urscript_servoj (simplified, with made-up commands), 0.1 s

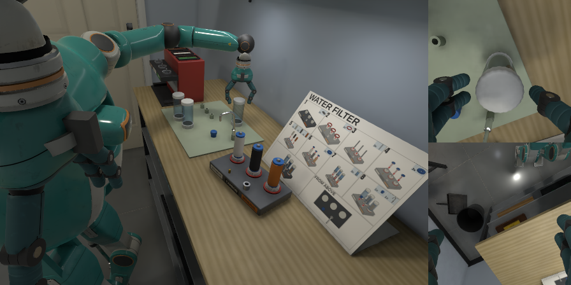R joints 102 109 -51 132 129 -104 -35, 260 -320 350, 0 0 -100, 0 100 0, 126, tips 0 -75 146, 12 74 147, -12 74 147. L joints 67 83 -54 73 -87 87 5, 493 522 131, 1 0 -100, 100 -3 1, 68, tips 0 43 145, 12 -42 146, -12 -42 146. Torso joints 466. Base. Camera 398 -478 571, -1 83 -56, 100 4 5
right: servoj([1.7742, 1.9026, -0.8849, 2.3000, 2.2540, -1.8228, -0.6134])
right: rq_move(0)
right: set_thumb([0.000, -0.075, 0.146])
right: set_index([0.012, 0.074, 0.147])
right: set_middle([-0.012, 0.074, 0.147])
left: servoj([1.1612, 1.4565, -0.9406, 1.2823, -1.5174, 1.5142, 0.0803])
left: rq_move(117)
left: set_thumb([0.000, 0.043, 0.145])
left: set_index([0.012, -0.042, 0.146])
left: set_middle([-0.012, -0.042, 0.146])
set_torso([0.466])
set_base([0.000, 0.000, 0.0000])

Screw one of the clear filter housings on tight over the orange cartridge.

left: rq_move(136)
left: set_thumb([0.000, 0.038, 0.145])
left: set_index([0.012, -0.037, 0.146])
left: set_middle([-0.012, -0.037, 0.146])
